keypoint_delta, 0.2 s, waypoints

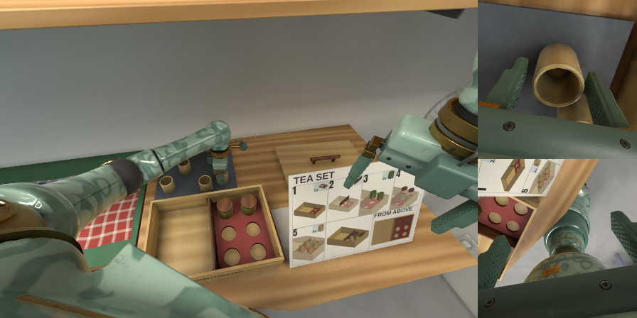R 231 252 143, -1 100 0, 80 1 -61, 110. L -67 592 454, -1 100 0, 3 0 -100, 62. Base. Head 25 48. Camera 641, 0 74 67, 100 0 0

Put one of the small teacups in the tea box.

R500499500499501498501500501 L500501500499501500501501500 B500500499 E501499
